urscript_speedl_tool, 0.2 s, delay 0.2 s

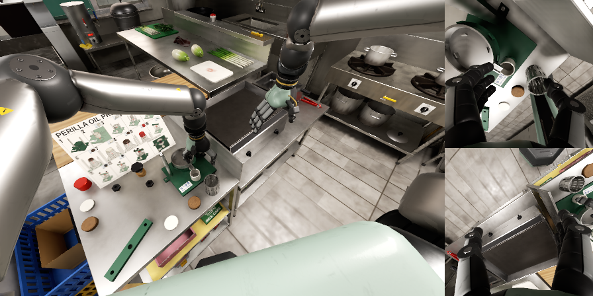R 183 394 439, 0 100 0, -97 0 -24, 126, tips 0 -75 145, 23 74 147, 0 74 147, -23 74 147. L -92 573 401, -1 100 0, 96 1 -27, 87, tips 0 54 146, 23 -51 147, 0 -51 147, -23 -50 147. Base. Camera 727, 0 78 63, 100 0 0

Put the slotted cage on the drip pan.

speedl(in_tool([-0.002, 0.000, 0.001, 0.00, 0.00, 0.00]), a=5) # right
rq_move(0) # right
set_thumb([0.000, 0.000, 0.000]) # right
set_index([0.000, 0.000, 0.000]) # right
set_middle([0.000, 0.000, 0.000]) # right
set_ring([0.000, 0.000, 0.000]) # right
speedl(in_tool([-0.088, 0.133, 0.055, -0.03, 0.03, 0.48]), a=5) # left
rq_move(80) # left
set_thumb([0.000, -0.008, 0.004]) # left
set_index([0.000, 0.006, 0.000]) # left
set_middle([0.000, 0.000, 0.000]) # left
set_ring([0.000, 0.000, 0.000]) # left
set_base([0.000, 0.000, 0.00])
